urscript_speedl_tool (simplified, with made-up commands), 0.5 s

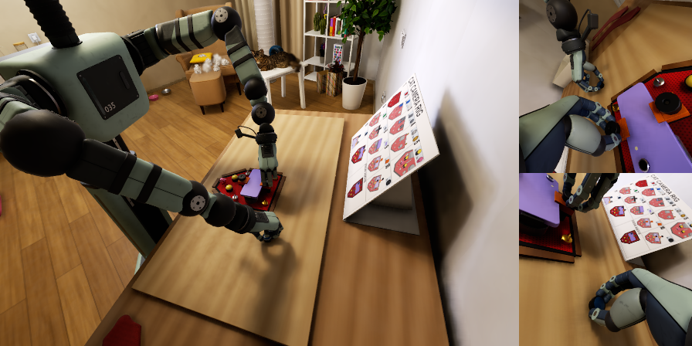R -44 559 374, 0 100 1, 93 0 36, 17, tips 13 23 104, 20 53 105, 5 53 105, -8 36 47. L -35 523 553, 0 100 1, -5 -1 100, 15, tips 13 -26 104, 21 -54 105, 4 -54 105, -8 -34 53. Base. Camera 590, -8 66 75, 99 11 0

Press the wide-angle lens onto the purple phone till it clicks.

right: speedl(in_tool([0.000, 0.000, 0.000, 0.00, 0.00, 0.00]), a=5)
right: rq_move(247)
right: set_thumb([0.000, 0.000, 0.000])
right: set_index([0.000, 0.000, 0.000])
right: set_middle([0.000, 0.000, 0.000])
right: set_ring([0.000, 0.000, 0.000])
left: speedl(in_tool([-0.002, -0.001, 0.001, 0.00, 0.00, 0.92]), a=5)
left: rq_move(255)
left: set_thumb([-0.001, -0.010, -0.007])
left: set_index([-0.003, 0.006, -0.004])
left: set_middle([0.001, 0.004, -0.001])
left: set_ring([0.000, 0.000, -0.006])
set_base([0.000, 0.000, 0.000])
